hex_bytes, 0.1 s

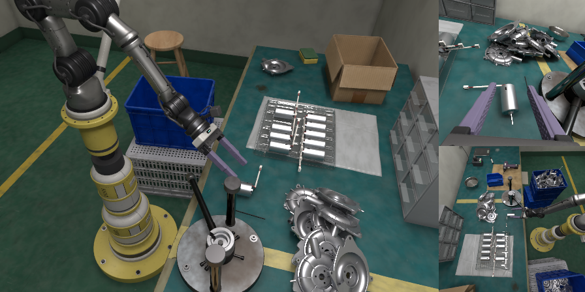R 53 643 572, 71 54 -46, -45 -16 -88, 58. Camera 732, 0 70 72, 100 0 0

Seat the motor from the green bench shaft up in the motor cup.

7A881482A7FC80D7E1468
